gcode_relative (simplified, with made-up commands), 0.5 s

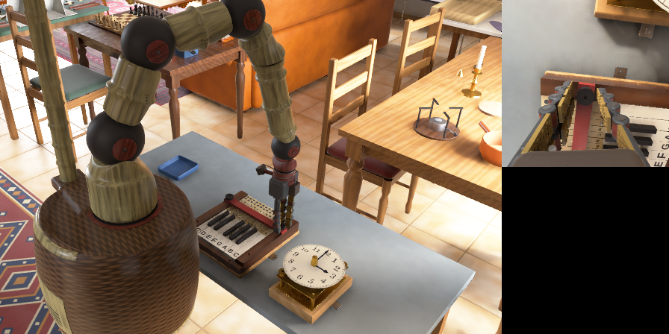R 497 -75 80, 0 0 -100, -95 -30 0, 35. Base. Camera -384 -969 1095, 54 64 -54, 77 -64 2

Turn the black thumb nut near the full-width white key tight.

G91 G1 X0.0 Y-0.9 Z23.6 A0.0 B0.0 C0.0 S35.1
